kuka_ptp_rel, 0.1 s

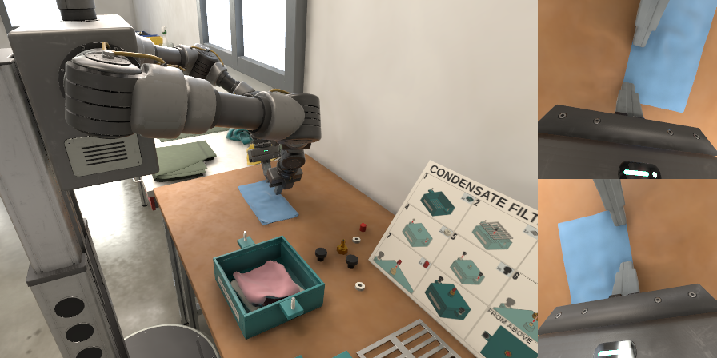R joints 75 -6 -119 61 -32 8 -107, 534 116 837, 1 47 -88, 100 -1 0, 0. L joints 76 34 -113 81 -39 10 47, 539 203 837, 0 -43 -90, -100 1 0, 0. Torso joints 832. Base. Camera 80 -813 1454, 36 80 -48, 91 -41 0

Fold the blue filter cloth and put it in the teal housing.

R: PTP_REL {A1 0.17, A2 1.00, A3 0.00, A4 1.22, A5 0.16, A6 -0.38, A7 -0.11}
